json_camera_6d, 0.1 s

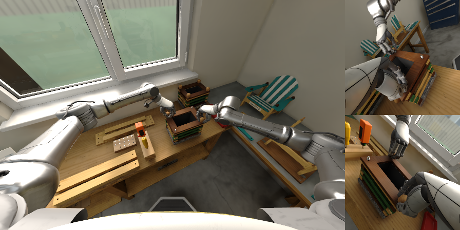R 198 36 767, -1 66 75, -69 -55 47, 18, tips 16 36 133, 26 66 134, 5 74 136, -11 64 132. L -33 7 791, 1 66 75, -100 -6 6, 0, tips 18 -47 130, 24 -58 132, 6 -67 134, -12 -68 132. Base. Head 0 49. Camera 786, 0 -66 -75
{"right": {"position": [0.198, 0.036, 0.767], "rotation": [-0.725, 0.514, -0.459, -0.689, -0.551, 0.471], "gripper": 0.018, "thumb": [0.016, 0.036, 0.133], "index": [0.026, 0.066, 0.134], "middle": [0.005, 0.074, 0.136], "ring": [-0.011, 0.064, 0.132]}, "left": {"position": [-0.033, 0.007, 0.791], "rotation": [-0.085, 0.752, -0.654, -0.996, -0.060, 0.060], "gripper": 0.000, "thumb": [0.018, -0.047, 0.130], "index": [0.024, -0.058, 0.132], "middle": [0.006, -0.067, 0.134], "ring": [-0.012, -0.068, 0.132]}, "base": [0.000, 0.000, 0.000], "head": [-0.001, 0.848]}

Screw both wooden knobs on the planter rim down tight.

{"right": {"position": [0.202, 0.033, 0.768], "rotation": [-0.760, 0.492, -0.424, -0.650, -0.576, 0.496], "gripper": 0.020, "thumb": [0.016, 0.033, 0.134], "index": [0.028, 0.069, 0.135], "middle": [0.006, 0.073, 0.136], "ring": [-0.011, 0.064, 0.132]}, "left": {"position": [-0.032, 0.003, 0.790], "rotation": [-0.127, 0.748, -0.651, -0.992, -0.093, 0.086], "gripper": 0.009, "thumb": [0.015, -0.037, 0.131], "index": [0.024, -0.070, 0.134], "middle": [0.006, -0.072, 0.134], "ring": [-0.012, -0.071, 0.131]}, "base": [0.000, 0.000, 0.000], "head": [-0.004, 0.848]}
